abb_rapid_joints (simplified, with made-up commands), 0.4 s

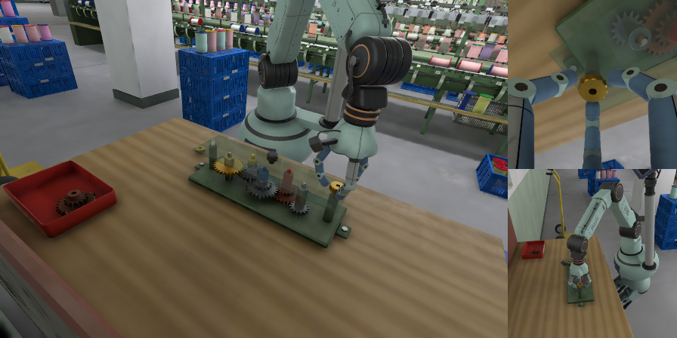R joints -47 24 92 -9 58 -158, 349 374 116, 0 0 -100, -87 -49 0, 38, tips 0 -27 147, 23 14 146, -23 14 147. Torso joints 227. Base. Camera 841 449 446, -72 -42 -55, -54 84 8
MoveAbsJ [-46.6,24.0,91.8,-8.6,57.7,-158.3], v10, fine, tool0;
g_MoveTo 37.9;
Set_thumb [0.0,-26.9,146.5];
Set_index [23.2,13.9,146.4];
Set_middle [-23.1,13.7,146.7];
Set_torso [227.2];
Set_base [0.0,0.0,0.0];

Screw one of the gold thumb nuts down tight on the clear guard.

MoveAbsJ [-46.6,24.0,91.8,-8.6,57.6,-169.4], v10, fine, tool0;
g_MoveTo 37.6;
Set_thumb [0.0,-27.0,146.5];
Set_index [22.9,14.0,146.3];
Set_middle [-23.3,13.7,146.7];
Set_base [-0.1,0.0,0.0];
